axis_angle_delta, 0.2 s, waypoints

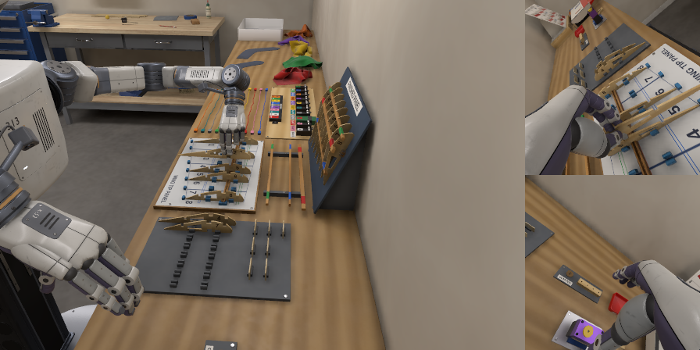R 450 -396 263, 0 -1 -100, 100 0 0, 96, tips 15 -12 123, 21 106 124, 4 106 125, -13 107 122, -28 104 102. L 516 300 88, 0 -6 -100, -1 100 -6, 0, tips 15 -40 123, 24 -53 125, 6 -53 125, -10 -43 56, -22 -42 51. Base. Camera 691 -707 646, -6 84 -54, 100 7 1

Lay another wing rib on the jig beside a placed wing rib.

right position: 0.0 0.0 0.0
left position: 0.2 5.5 -0.1; rotation: 0.91 0.42 0.04 0.3; gripper: 0.0; thumb: 0.1 -1.2 -0.4; index: -0.1 0.5 -0.2; middle: 0.0 0.6 -0.3; ring: 0.0 0.0 0.0; little: 0.1 0.1 0.1
base: 0.0 0.0 0.0
